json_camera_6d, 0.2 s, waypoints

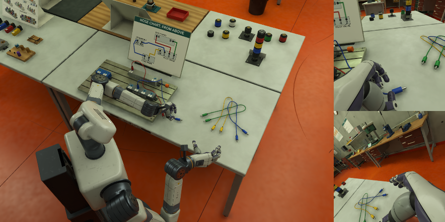R 184 162 1349, 24 -47 85, 96 22 -15, 96, tips 15 -12 123, 21 106 124, 4 106 125, -13 107 122, -28 104 102. L 48 29 1715, 53 63 57, -29 76 -58, 13, tips 18 -27 106, 18 -66 108, 6 -44 74, -10 -40 66, -21 -39 59. Base. Camera 1400, -4 -62 -78
{"right": {"position": [0.184, 0.162, 1.349], "rotation": [0.116, -0.854, -0.507, 0.964, 0.219, -0.150], "gripper": 0.096, "thumb": [0.015, -0.012, 0.123], "index": [0.021, 0.106, 0.124], "middle": [0.004, 0.106, 0.125], "ring": [-0.013, 0.107, 0.122], "little": [-0.028, 0.104, 0.102]}, "left": {"position": [0.048, 0.029, 1.715], "rotation": [0.797, -0.140, -0.587, -0.291, 0.763, -0.577], "gripper": 0.013, "thumb": [0.018, -0.027, 0.106], "index": [0.018, -0.066, 0.108], "middle": [0.006, -0.044, 0.074], "ring": [-0.010, -0.040, 0.066], "little": [-0.021, -0.039, 0.059]}, "base": [0.000, 0.000, 0.000]}

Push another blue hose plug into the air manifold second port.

{"right": {"position": [0.184, 0.162, 1.349], "rotation": [0.116, -0.854, -0.507, 0.964, 0.219, -0.150], "gripper": 0.096, "thumb": [0.015, -0.012, 0.123], "index": [0.021, 0.106, 0.124], "middle": [0.004, 0.106, 0.125], "ring": [-0.013, 0.107, 0.122], "little": [-0.028, 0.104, 0.102]}, "left": {"position": [0.049, 0.031, 1.716], "rotation": [0.797, -0.139, -0.587, -0.293, 0.762, -0.578], "gripper": 0.013, "thumb": [0.018, -0.027, 0.106], "index": [0.018, -0.066, 0.108], "middle": [0.006, -0.044, 0.074], "ring": [-0.010, -0.040, 0.066], "little": [-0.021, -0.039, 0.059]}, "base": [0.000, 0.000, 0.000]}
